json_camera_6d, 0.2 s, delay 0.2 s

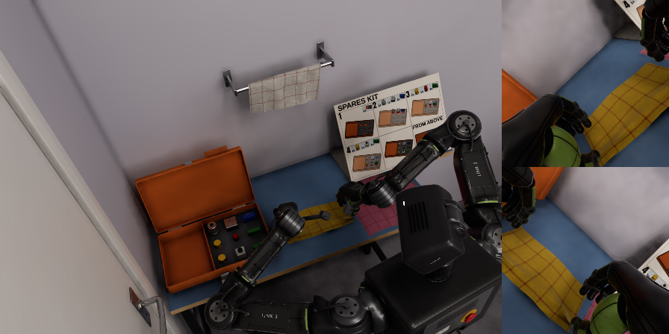R 321 136 1340, 8 63 77, -49 -65 58, 34, tips 15 22 124, 21 71 126, 4 71 125, -13 72 121, -28 73 109. L 141 193 1322, 15 62 77, 12 76 -64, 34, tips 15 -22 124, 21 -71 125, 4 -71 126, -13 -72 122, -27 -74 110. Base. Camera 1152, -15 -70 -69
{"right": {"position": [0.321, 0.136, 1.340], "rotation": [-0.868, 0.424, -0.257, -0.490, -0.653, 0.578], "gripper": 0.034, "thumb": [0.015, 0.022, 0.124], "index": [0.021, 0.071, 0.126], "middle": [0.004, 0.071, 0.125], "ring": [-0.013, 0.072, 0.121], "little": [-0.028, 0.073, 0.109]}, "left": {"position": [0.141, 0.193, 1.322], "rotation": [0.981, -0.188, -0.044, 0.117, 0.761, -0.638], "gripper": 0.034, "thumb": [0.015, -0.022, 0.124], "index": [0.021, -0.071, 0.125], "middle": [0.004, -0.071, 0.126], "ring": [-0.013, -0.072, 0.122], "little": [-0.027, -0.074, 0.110]}, "base": [0.000, 0.000, 0.000]}

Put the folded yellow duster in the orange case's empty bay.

{"right": {"position": [0.319, 0.135, 1.338], "rotation": [-0.870, 0.418, -0.261, -0.487, -0.650, 0.583], "gripper": 0.033, "thumb": [0.015, 0.023, 0.124], "index": [0.021, 0.071, 0.125], "middle": [0.004, 0.071, 0.125], "ring": [-0.012, 0.071, 0.121], "little": [-0.028, 0.074, 0.109]}, "left": {"position": [0.141, 0.191, 1.320], "rotation": [0.982, -0.186, -0.042, 0.116, 0.756, -0.644], "gripper": 0.034, "thumb": [0.015, -0.022, 0.124], "index": [0.021, -0.072, 0.125], "middle": [0.004, -0.071, 0.126], "ring": [-0.013, -0.072, 0.122], "little": [-0.027, -0.074, 0.110]}, "base": [0.000, 0.000, 0.000]}
